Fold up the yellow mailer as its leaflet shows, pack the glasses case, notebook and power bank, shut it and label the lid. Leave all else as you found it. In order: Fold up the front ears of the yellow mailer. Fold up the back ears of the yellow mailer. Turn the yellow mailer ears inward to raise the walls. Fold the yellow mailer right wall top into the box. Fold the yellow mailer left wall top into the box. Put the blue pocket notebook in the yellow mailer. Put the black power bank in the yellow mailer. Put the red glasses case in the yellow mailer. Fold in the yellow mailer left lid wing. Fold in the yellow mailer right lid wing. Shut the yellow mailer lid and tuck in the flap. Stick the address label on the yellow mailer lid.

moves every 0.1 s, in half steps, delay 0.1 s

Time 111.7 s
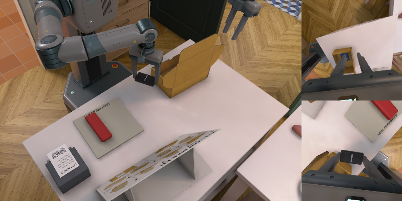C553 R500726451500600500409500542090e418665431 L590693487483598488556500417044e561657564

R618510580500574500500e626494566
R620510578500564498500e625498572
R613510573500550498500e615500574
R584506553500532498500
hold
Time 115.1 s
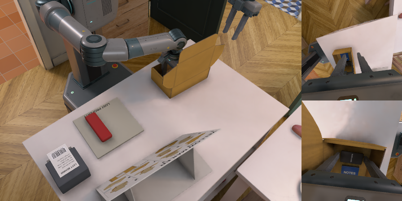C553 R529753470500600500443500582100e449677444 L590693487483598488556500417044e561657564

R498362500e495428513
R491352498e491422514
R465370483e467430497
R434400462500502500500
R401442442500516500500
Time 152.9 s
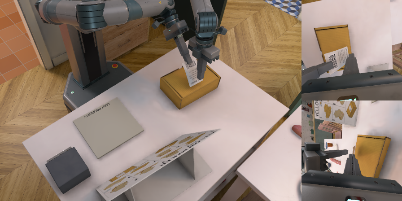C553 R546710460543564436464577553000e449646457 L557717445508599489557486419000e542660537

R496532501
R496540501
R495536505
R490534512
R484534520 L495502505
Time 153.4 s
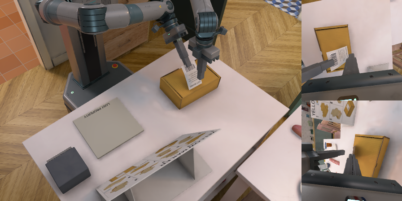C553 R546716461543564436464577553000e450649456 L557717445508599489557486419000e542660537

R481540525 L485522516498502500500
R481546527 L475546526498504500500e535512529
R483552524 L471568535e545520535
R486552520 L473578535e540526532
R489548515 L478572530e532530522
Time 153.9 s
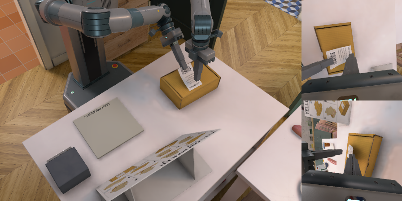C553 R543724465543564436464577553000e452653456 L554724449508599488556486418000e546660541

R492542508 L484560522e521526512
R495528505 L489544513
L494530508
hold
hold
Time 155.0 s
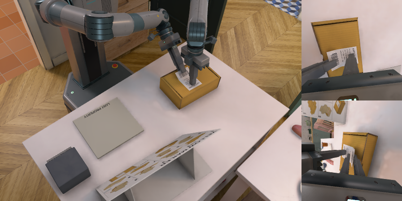C553 R542731466543564436464577553014e454657456 L552734452508599488556486418000e551664545

R495494507
R489490515
R478488530e502486508
R467486546e505482513
R455476563e506474519 L497494503
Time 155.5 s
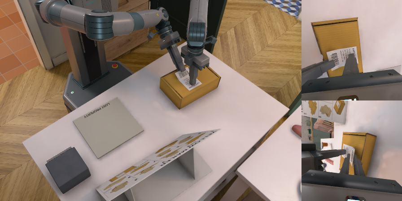C553 R541730468543564437464576553014e455656456 L552734452508599488556486418000e551664545

R444464570502500500500e500466518 L495484505
R425450539509500504500 L484480522
R411442497517500511500 L473480537
R399438459522502516500 L468494542
R394440438525500519540 L473510535
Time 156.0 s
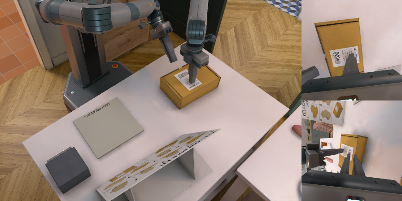C553 R528722476541568440462573557014e447648454 L550732455508599488556486418000e553662549

R393446428527500519540 L481520523
R396450421527500519540 L489520515
R398454419527500519540e356494432 L494512508
R397456417527500519540 L495504505
R397456417527500519533 L497494505
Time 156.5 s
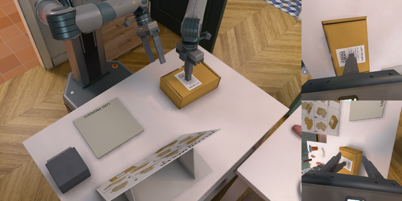C553 R510713464533581452454559567095e424645441 L547734459508599488556485418000e555662551

R402458422526500517500 L495484507
R428470443519500512500 L483480524e502484510
R458482468 L470480542e510478524
L468496548e514486528
L475512543e513496520
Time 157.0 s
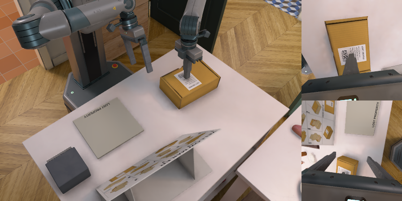C553 R493707450525590465449543575128e402647433 L545732461508599488556486418000e556660553

L484520528e510508510
L491520514e507512505
hold
L497502505
L497488505
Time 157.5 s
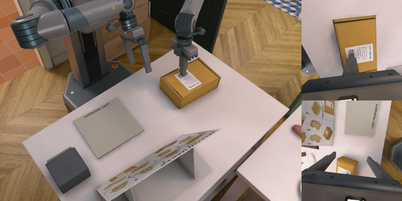C553 R493706449524591465449542575128e401646433 L542735466508599488556486418000e558660557

L497468507
L495436515
L498406529500500500540e495454524
L513400550500500500540e506452546
L534408570500500500540e517456566
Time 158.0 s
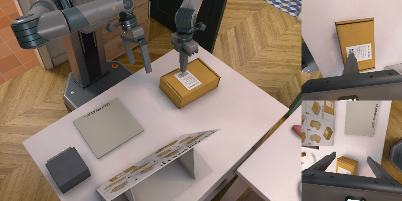C553 R493707449524591465449542575128e401646433 L542728468508599488556486418012e558656559

L556424584500500500540e528470580
L570434591500500500540e532478587
L574440594502500500540e531486591
L572446590502500502536e528490586
L552460568
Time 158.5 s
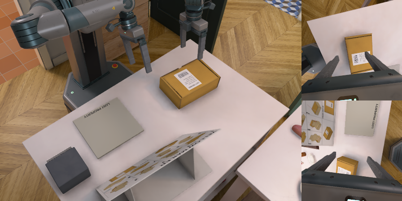C553 R493707450524591465449542575128e401646433 L553711485508599488556486418128e564649578

L530476540500500500500
hold
hold
hold
hold
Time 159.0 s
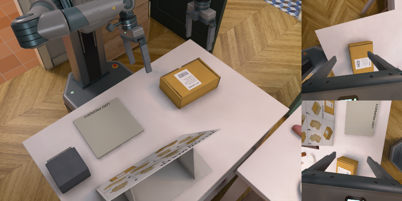C553 R493706450524591465449542575128e401646433 L558708491508599488556486418128e565648583

hold
hold
hold
hold
hold
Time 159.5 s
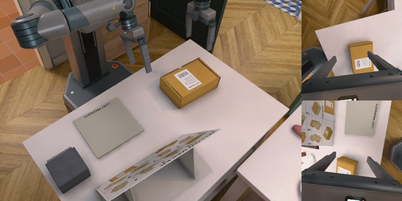C553 R493706450524591465449542575128e402646433 L559708491508599488556486418128e565648583

hold
hold
hold
hold
hold
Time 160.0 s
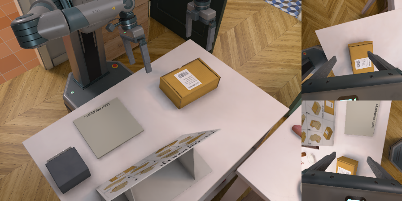C553 R493706450524591465449542575128e402646433 L559708491508599488556486418128e565648583

done
